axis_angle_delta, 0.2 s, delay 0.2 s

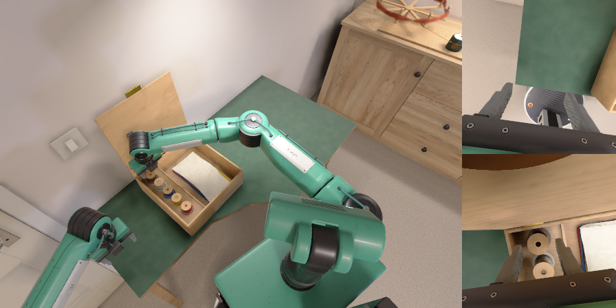R 673 153 134, 20 5 -98, 25 -97 0, 50. L 414 344 203, 1 1 -100, 24 -97 0, 80. Base. Camera 29 182 1019, 48 -31 -82, -57 -82 -2

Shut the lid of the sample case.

right position: -2.2 -1.7 4.3; rotation: 0.34 0.85 0.39 0.1; gripper: 6.1
left position: 0.1 0.0 0.1
base: 0.0 0.0 0.0
